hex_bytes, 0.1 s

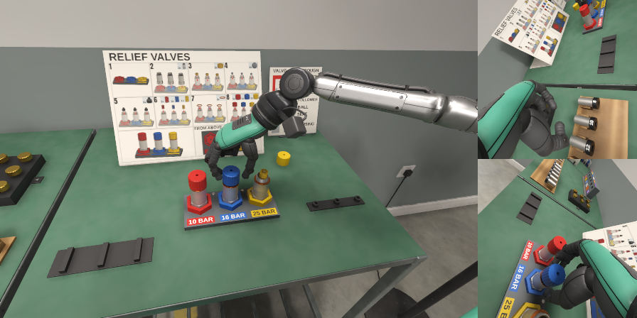R 4 333 365, 1 100 -1, -100 1 1, 41, tips 14 19 125, 24 75 125, 7 74 125, -10 40 64, -22 39 59. L -503 282 201, 0 100 0, -62 0 -79, 13, tips 17 -27 107, 17 -67 108, 6 -43 74, -10 -41 66, -22 -40 59. Base. Head -22 31. Camera 435, 3 63 78, 100 -6 0

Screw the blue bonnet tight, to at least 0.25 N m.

7FD8068017FD7FD57B9318008008008008008008008008008007FF80D800800800800800800800800800DCD800800800800800800800800800800800800800800800800800800800800
